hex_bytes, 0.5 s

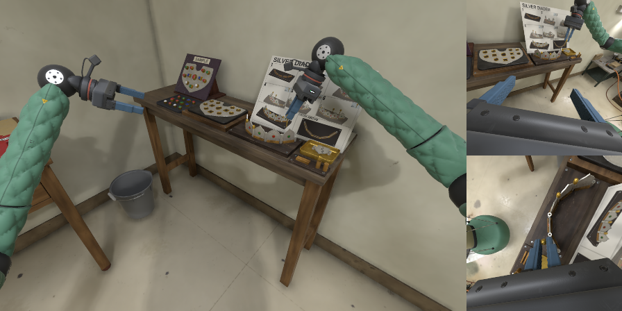R 196 310 684, -38 92 0, 3 1 100, 11. L -300 256 659, 87 39 29, 29 4 -95, 110. Camera 449, 0 58 82, 100 0 0

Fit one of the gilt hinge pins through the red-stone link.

7EE88896382A7FC790EDC8068067FF800800800000
